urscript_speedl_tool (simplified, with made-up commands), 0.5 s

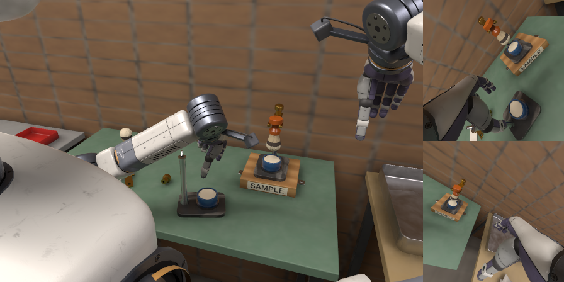R 282 239 526, 0 100 0, 49 0 87, 96, tips 15 -12 123, 21 106 124, 4 106 125, -13 107 122, -28 104 102. L -6 439 700, -23 96 13, -35 4 -94, 72, tips 15 -3 124, 24 -90 126, 6 -90 125, -10 -40 65, -21 -39 59. Base. Camera 584, 0 47 88, 100 1 0

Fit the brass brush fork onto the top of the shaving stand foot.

right: speedl(in_tool([0.000, 0.000, 0.000, 0.00, 0.00, 0.00]), a=5)
right: rq_move(0)
right: set_thumb([0.000, 0.000, 0.000])
right: set_index([0.000, 0.000, 0.000])
right: set_middle([0.000, 0.000, 0.000])
right: set_ring([0.000, 0.000, 0.000])
right: set_little([0.000, 0.000, 0.000])
left: speedl(in_tool([-0.129, 0.027, -0.057, -0.08, 0.03, -0.88]), a=5)
left: rq_move(63)
left: set_thumb([0.000, 0.000, 0.000])
left: set_index([0.000, 0.000, 0.000])
left: set_middle([0.000, 0.000, 0.000])
left: set_ring([0.000, 0.000, 0.000])
left: set_little([0.000, 0.000, 0.000])
set_base([0.000, 0.000, 0.000])
